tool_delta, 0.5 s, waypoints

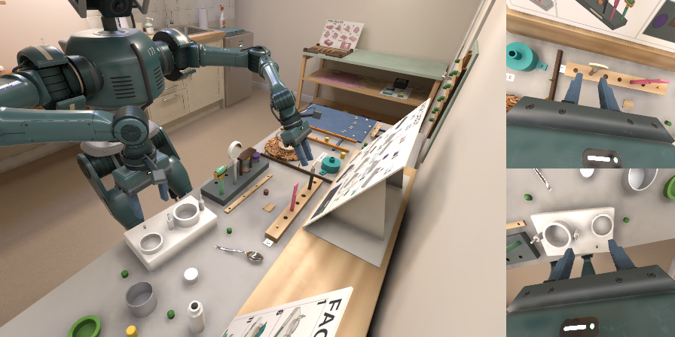R -225 446 456, 0 100 0, -57 0 -82, 63. L 198 478 717, 44 84 -30, -57 1 -82, 30. Base. Camera 605, 2 59 81, 100 -4 0

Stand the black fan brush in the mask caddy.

R500500500500499501500 L494503515500500500500 B500501500
